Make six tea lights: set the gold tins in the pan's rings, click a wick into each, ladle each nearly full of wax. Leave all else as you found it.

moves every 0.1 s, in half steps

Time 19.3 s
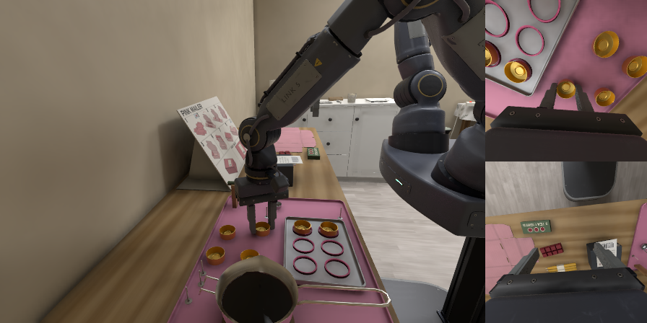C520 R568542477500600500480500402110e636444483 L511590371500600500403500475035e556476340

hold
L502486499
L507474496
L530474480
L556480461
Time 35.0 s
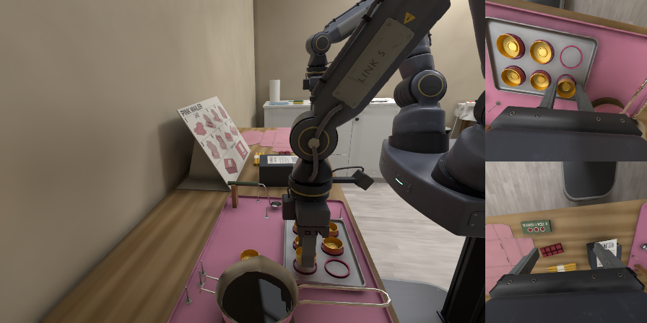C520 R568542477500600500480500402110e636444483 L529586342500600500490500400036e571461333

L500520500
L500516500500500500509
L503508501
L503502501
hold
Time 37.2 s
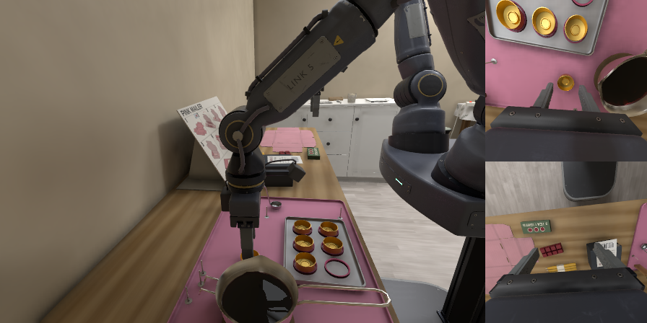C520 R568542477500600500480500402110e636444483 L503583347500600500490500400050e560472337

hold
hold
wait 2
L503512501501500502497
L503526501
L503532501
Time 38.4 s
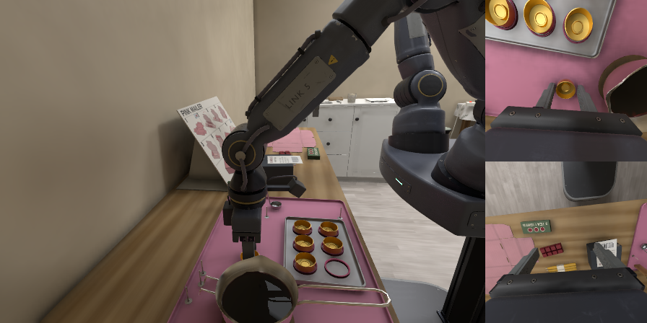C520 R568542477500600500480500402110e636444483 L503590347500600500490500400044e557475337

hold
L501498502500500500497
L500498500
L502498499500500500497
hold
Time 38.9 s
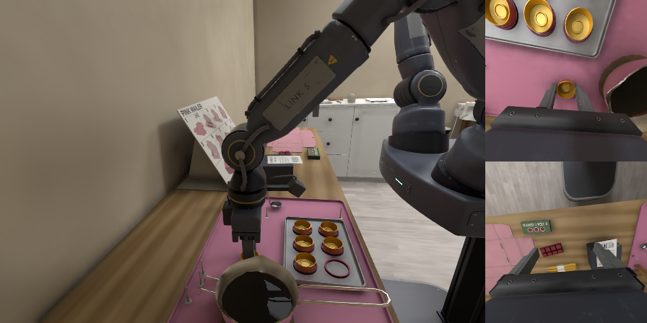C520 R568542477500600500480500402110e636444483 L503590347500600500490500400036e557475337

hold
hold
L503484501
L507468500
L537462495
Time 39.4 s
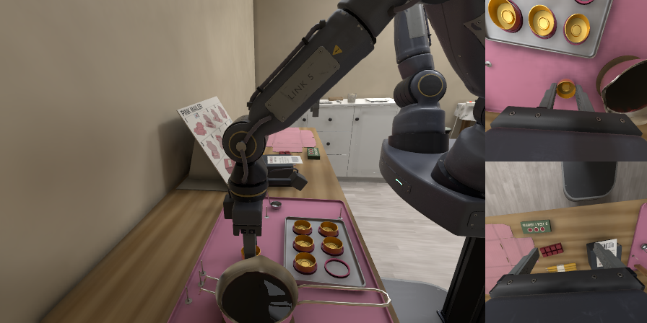C520 R568542477500600500480500402110e636444483 L505586347500600500490500400036e559473337

L572468486
L594480479
L601494479
L607500480
L602500481500500500500
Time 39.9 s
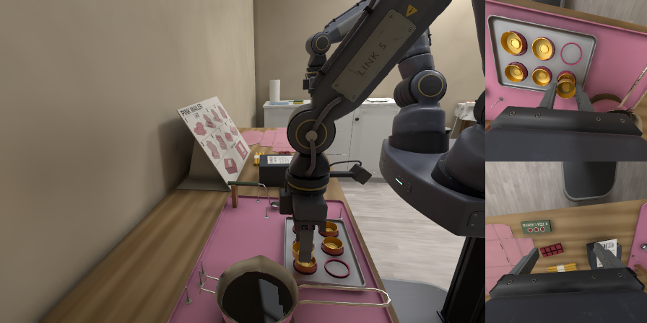C520 R568542477500600500480500402110e636444483 L531583342500600500490500400036e573460333

L589502482
L568506487
L541508493
L519508497
L506504498
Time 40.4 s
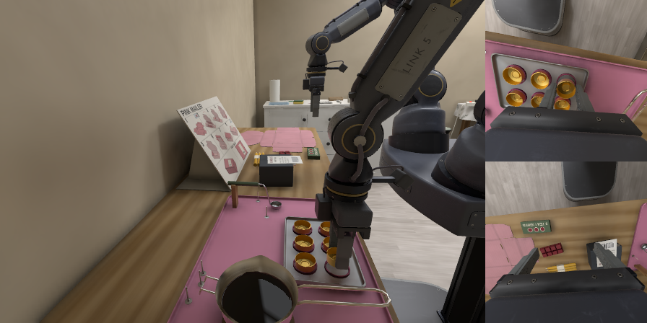C520 R568542477500600500480500402110e636444483 L543585340500600500490500400036e579456331

hold
L502500499
hold
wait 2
L503508501
L503518501
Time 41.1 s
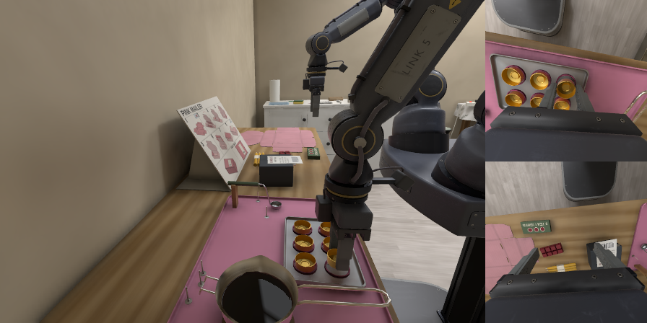C520 R568542477500600500480500402110e636444483 L543586340500600500490500400036e578457331

L503520501
L503514501498500501509
L503508501
hold
hold
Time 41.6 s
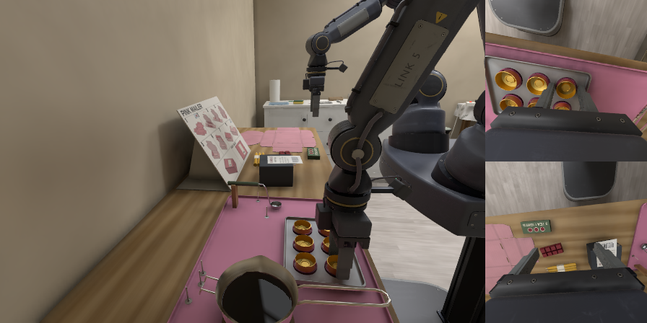C520 R568542477500600500480500402110e636444483 L544589340500600500490500400045e574459333

hold
hold
L502484499
L500466500500498500500e529484486
L497440499500496500500e549472484
L488424496500494500469
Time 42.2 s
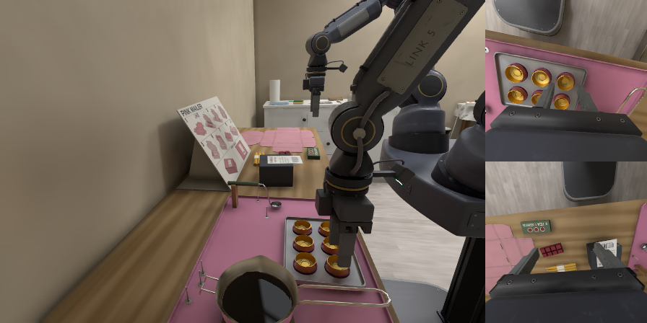C520 R568542477500600500480500402110e636444483 L543582340500600499492499400045e581455330

L458434491500492500500
L426458486500490500500
L406480480502490499500
L401494481502492499500
L400498479500492500500
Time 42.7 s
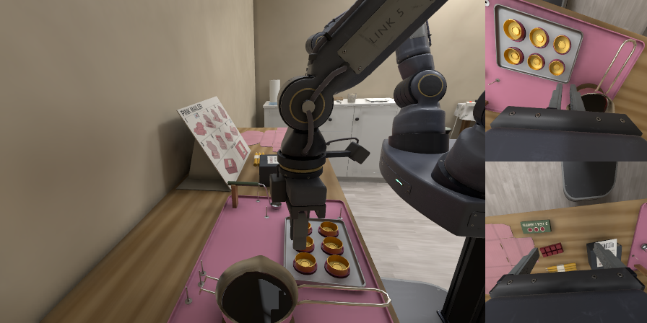C520 R568542477500600500480500402110e636444483 L524572336501600500500500400014e578457330

L400500479499490503500
L403500480499490503500
L403498480500492500500
L399498480500492500500
L401500481499490503500
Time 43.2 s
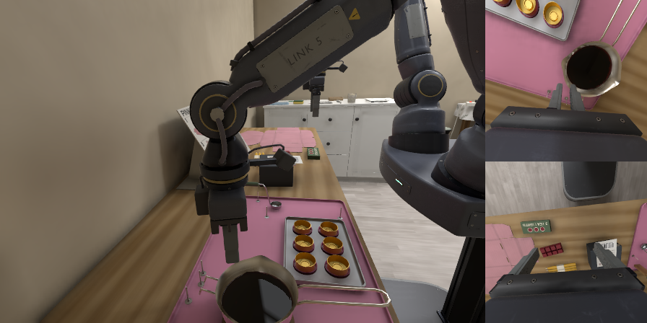C520 R568542477500600500480500402110e636444483 L493572329501600500509500400014e562472331

L403508480499490503500
L413518481499492503500
L439532487499492503500
L470540494
L491530497498496501500
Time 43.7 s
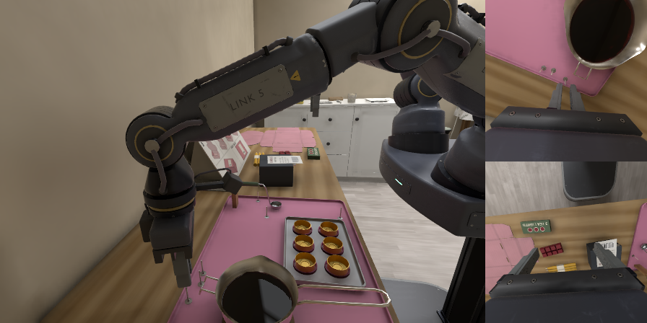C520 R568542477500600500480500402110e636444483 L477580326500600500516500401014e549491333

L499516498
hold
L503500501
hold
hold
hold
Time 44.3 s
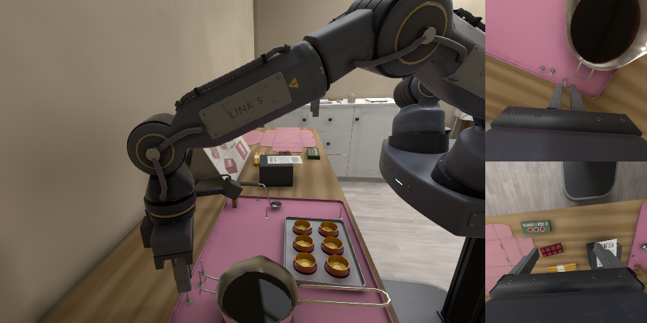C520 R568542477500600500480500402110e636444483 L476582326500600500517500401014e549493333

L501510502
L502522503
L504528502
L503524501
L503514501
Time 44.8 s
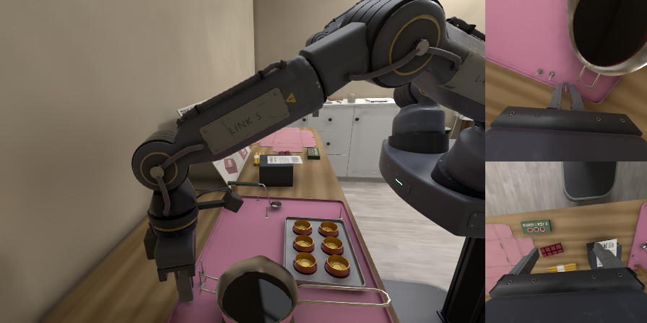C520 R568542477500600500480500402110e636444483 L476588326500600500517500401014e548496333

hold
hold
L502496499501500502486
hold
hold
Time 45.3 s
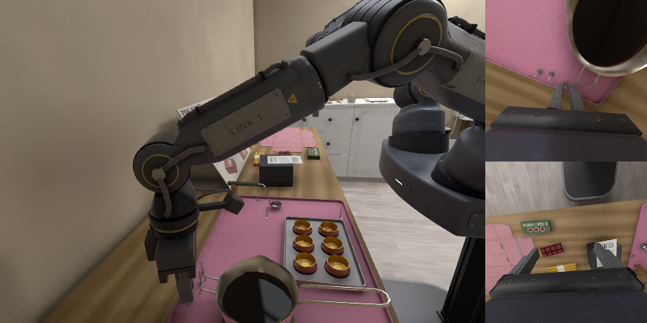C520 R568542477500600500480500402110e636444483 L477588326499600500517500401014e548496333

hold
hold
hold
hold
hold
L503484501
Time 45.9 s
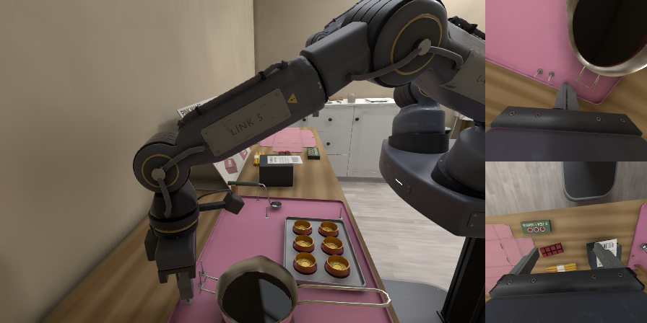C520 R568542477500600500480500402110e636444483 L477587326499600500517500401001e548496333

L503464501
L504434502
L511416502
L542424509
L575446513
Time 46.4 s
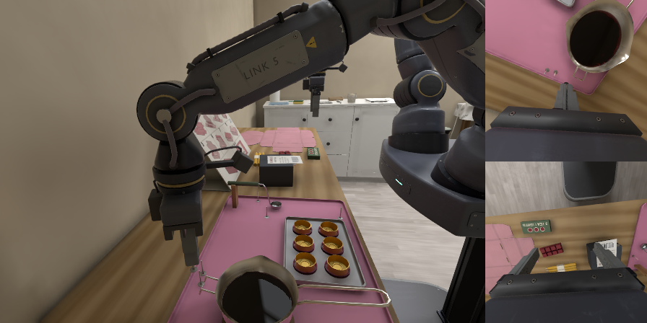C520 R568542477500600500480500402110e636444483 L483570327499600500517500401001e554483333

L596472518
L604490520
L607498521501500497500
L606500519
L610500521
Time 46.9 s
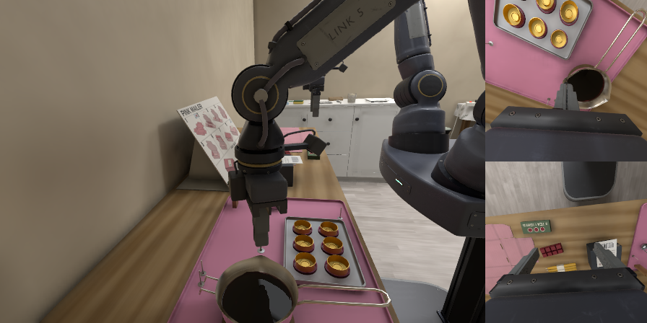C520 R568542477500600500480500402110e636444483 L511568333500600500517500401001e571462332

L610498521
L607498521
L607502521
L601518520
L589534516
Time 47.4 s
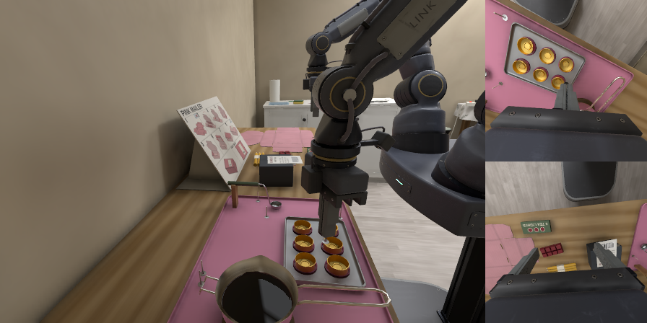C520 R568542477500600500480500402110e636444483 L536570338500600500517500401001e587451331

L557548510
L521552503
L506540501
L503522501
hold
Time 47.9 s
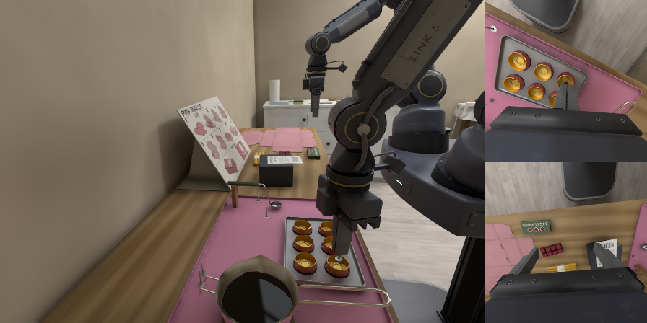C520 R568542477500600500480500402110e636444483 L544581340500600500517500401001e582454332

hold
hold
L500500500
hold
hold
hold
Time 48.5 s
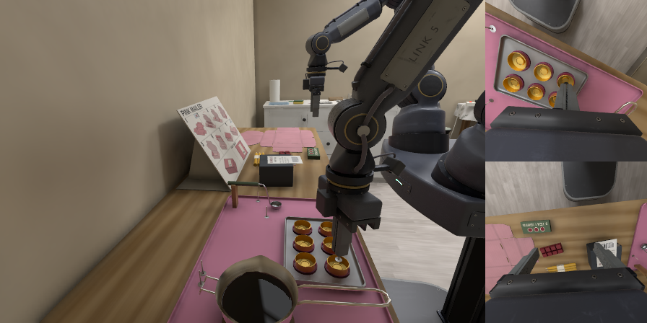C520 R568542477500600500480500402110e636444483 L544581340500600500517500401001e581454332

L501508502
L501518502
L501520502
L500516500
L502512499
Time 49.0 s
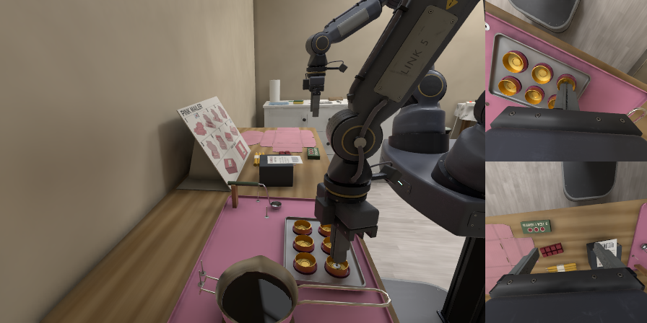C520 R568542477500600500480500402110e636444483 L543585340500600500517500401001e578456333

L502508499
L503506501
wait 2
L502502499
L502498499500500500513
hold
L503498501
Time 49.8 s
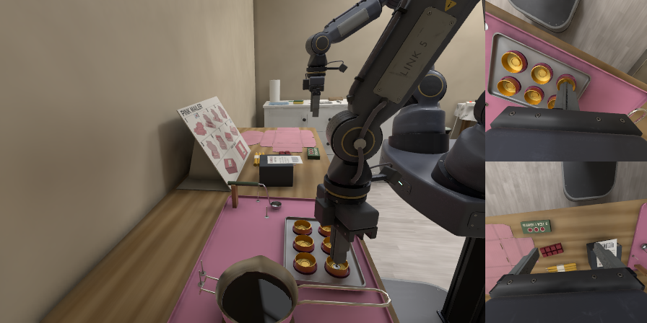C520 R568542477500600500480500402110e636445483 L543586340500600500517500401001e577457333

hold
hold
L502498499
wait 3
L503484501
L498468501
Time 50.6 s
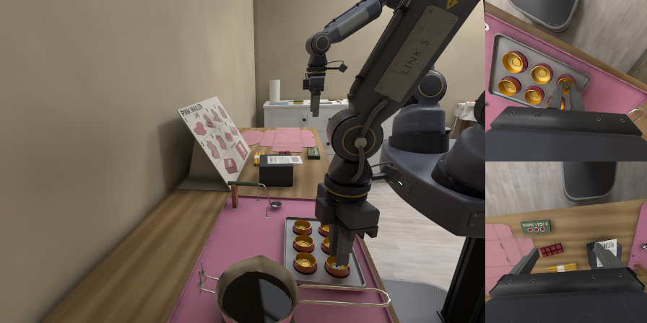C520 R568542477500600500480500402110e636444483 L543584340500600500517500401014e579456333

L483452499500492500500
L459442496500482500500
L432454495500478500500
L412474493500476500500
L402488493500474500500e450532504
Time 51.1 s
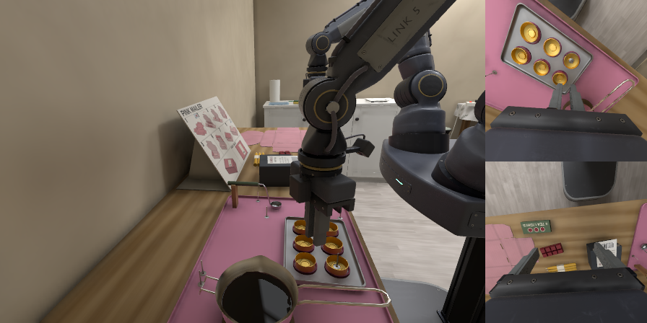C520 R568542477500600500480500402110e636444483 L529573339500600500532500405014e580455334

L399496492500476500500
L401500491500476500500
L402500493499476503500
L401498491499476503500
L402500493501476502500
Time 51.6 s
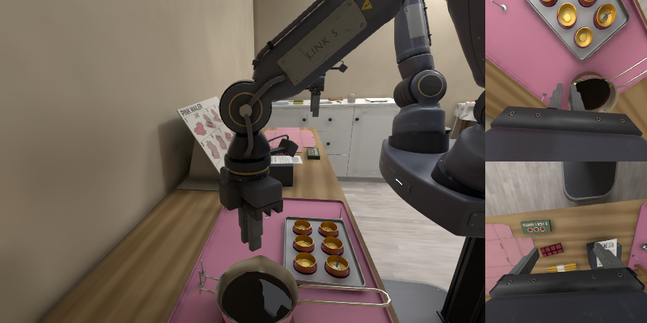C520 R568542477500600500480500402110e636444483 L501572336500600500553500415014e564467336

L405512493501476502500
L411522492498476501500
L436532494498480501500
L465534497499486503500
L487524499
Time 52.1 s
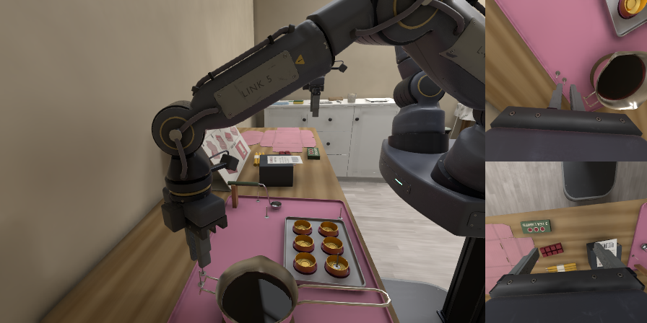C520 R568542477500600500480500402110e636444483 L481579334501600500569500428014e551485340

L497514499499496503500
hold
L502500499500500500500
hold
hold
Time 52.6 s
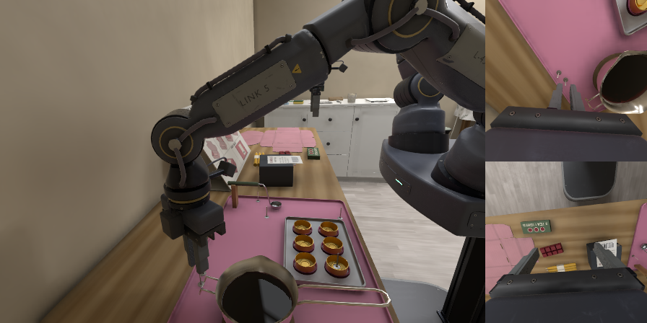C520 R568542477500600500480500402110e636444483 L480582334500600500570500429014e550487340

hold
L501510502
L501522502
L503526501
L503524501
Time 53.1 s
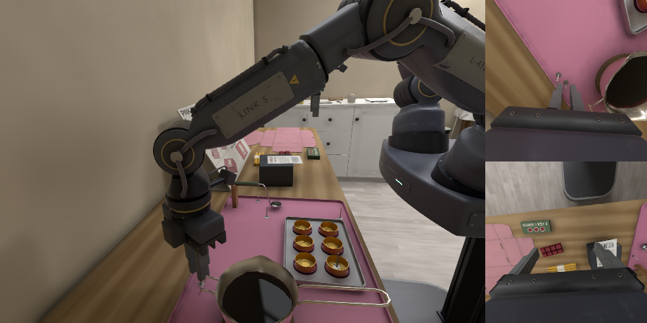C520 R568542477500600500480500402110e636444483 L480586334500600500570500429014e549489340

L503514501
hold
hold
L502498499500500500486
hold
hold
